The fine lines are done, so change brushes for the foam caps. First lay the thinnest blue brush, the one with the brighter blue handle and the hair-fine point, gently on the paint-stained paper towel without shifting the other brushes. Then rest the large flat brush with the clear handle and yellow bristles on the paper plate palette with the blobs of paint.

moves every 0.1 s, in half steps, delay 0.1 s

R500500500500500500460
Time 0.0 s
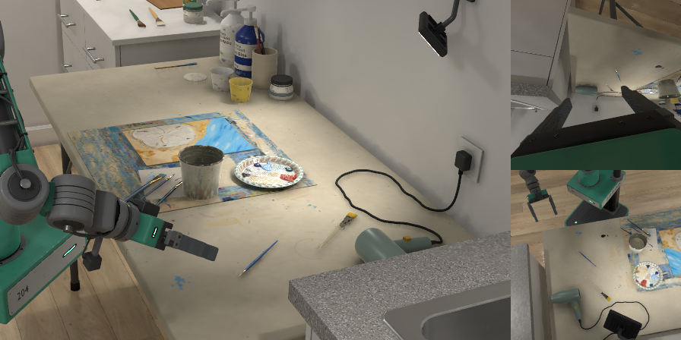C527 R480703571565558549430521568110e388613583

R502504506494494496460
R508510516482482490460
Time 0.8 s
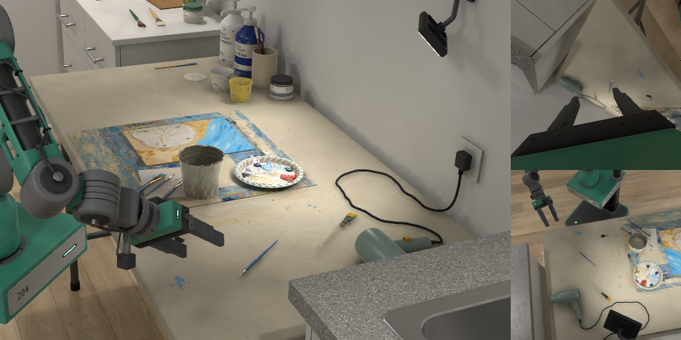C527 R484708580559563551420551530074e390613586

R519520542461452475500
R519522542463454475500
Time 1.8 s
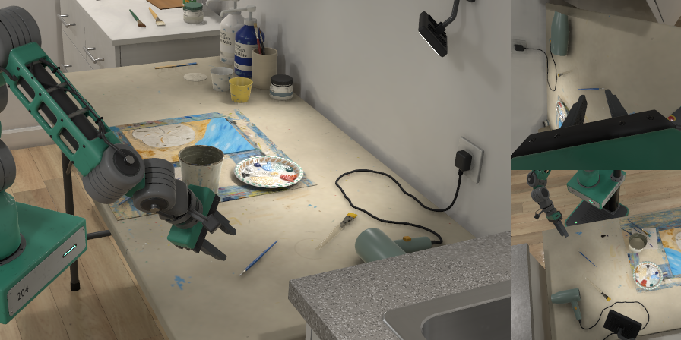C527 R494719601544573552468567433042e399616589

R519520540469448475500
R519520540471448475500
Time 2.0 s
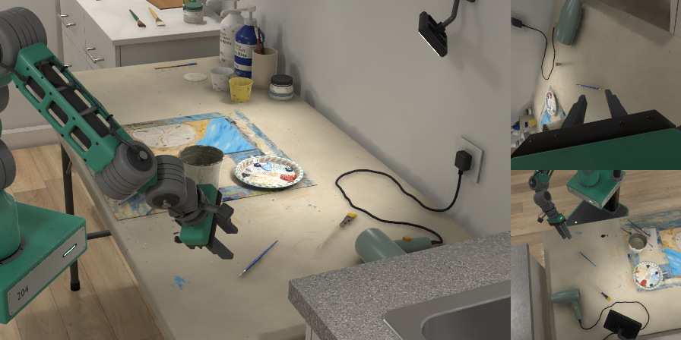C527 R497722606540576551493558419042e401617590

R519520540471448475500
R521520538471446475500
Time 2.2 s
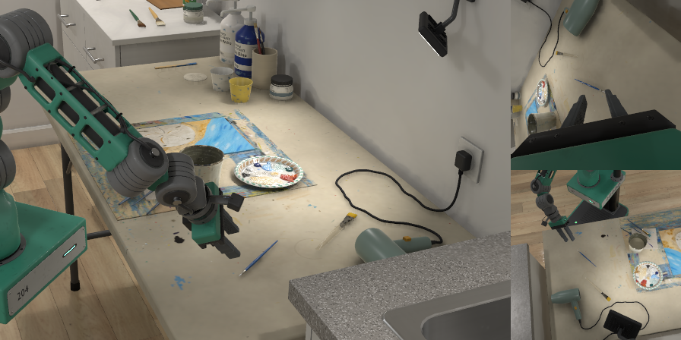C527 R499724610538578551513550414042e403618591

R519522540471444475500
R519522538473446477500
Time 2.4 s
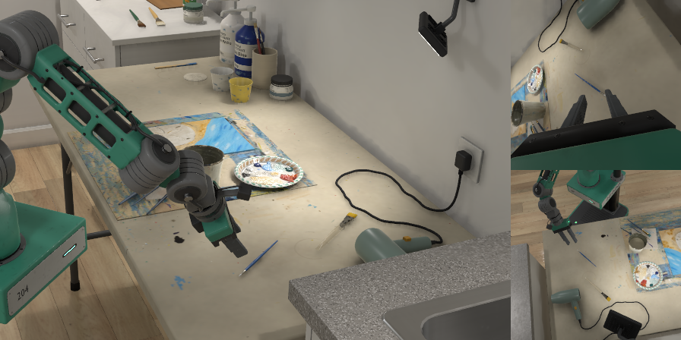C527 R501726614535580550533539414042e406619592

R519522538473444477500
R519524538475444477500
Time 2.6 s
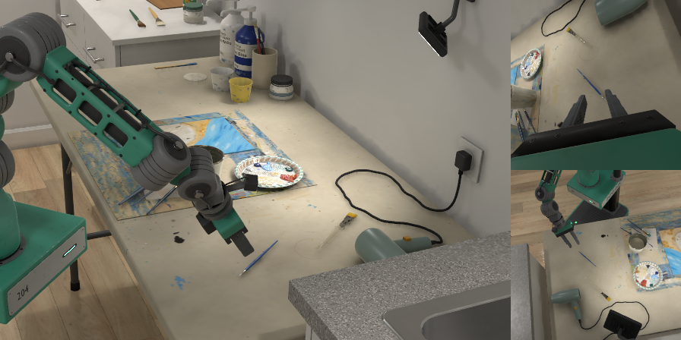C527 R503728618531582549553528420042e409620594

R517524534477448476500
R515522532480452478500
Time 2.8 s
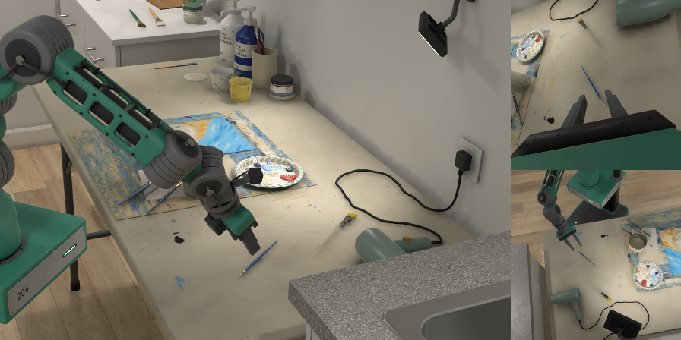C527 R505731622528583548570516430042e412621595

R511520524484460482500
R508516516488470488500
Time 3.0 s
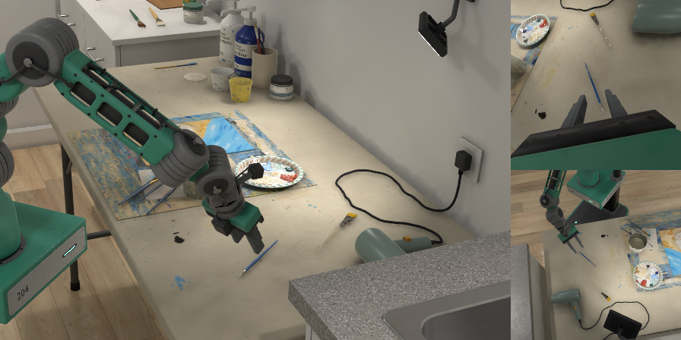C527 R506733625527584546581506442042e414623596

R504510508492482492500
hold
